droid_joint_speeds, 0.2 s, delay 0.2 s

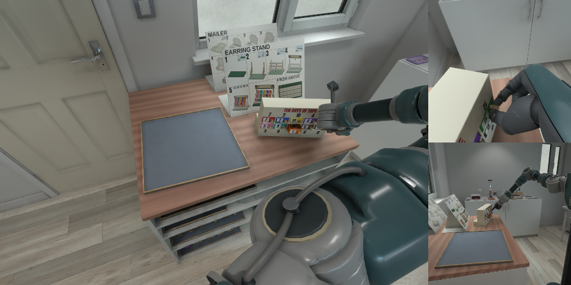R joints 56 121 -104 98 -146 52 -4, 112 -781 921, 39 -51 -77, -80 -60 0, 0, tips 16 37 124, 16 57 125, 7 44 64, -10 41 57, -22 41 52. Torso joints 701. Base. Head -50 48. Camera 101 -68 1421, 43 -51 -74, -77 -64 0

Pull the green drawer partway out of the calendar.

[0.00, 0.02, 0.00, 0.01, 0.00, -0.01, 0.00, 1.00, -0.002, 0.005, 0.002, 0.000, 0.000, 0.000, 0.000, 0.000, 0.000, 0.002, 0.008, -0.006, 0.000, 0.000, 0.000, 0.000, 0.000, 0.000, 0.00, 0.00, 0.00]
